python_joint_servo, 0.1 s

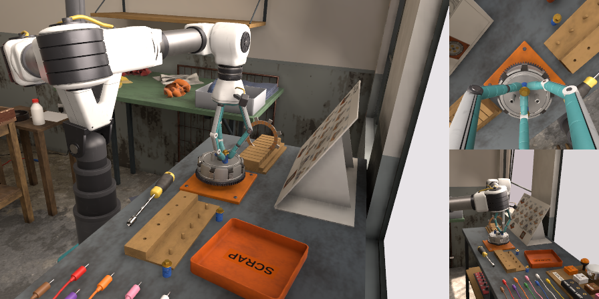R joints 106 31 -91 117 101 -90 -113, 509 -26 101, 0 0 -100, -95 -33 0, 12, tips 0 -11 199, 11 6 199, -11 7 199. Torso joints 291. Base. Camera 848 -803 482, -37 84 -40, 91 42 4
arm.servo_j([1.855, 0.540, -1.583, 2.048, 1.763, -1.573, -1.966])
arm.gripper.move(0.012)
arm.move_thumb(0.000, -0.011, 0.199)
arm.move_index(0.011, 0.006, 0.199)
arm.move_middle(-0.011, 0.007, 0.199)
torso.move(0.291)
base.move(0.000, 0.000, 0.000)

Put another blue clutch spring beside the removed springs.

arm.servo_j([1.861, 0.539, -1.578, 2.044, 1.771, -1.579, -1.969])
arm.gripper.move(0.000)
arm.move_thumb(0.000, -0.003, 0.196)
arm.move_index(-0.001, 0.000, 0.194)
arm.move_middle(0.000, 0.000, 0.195)
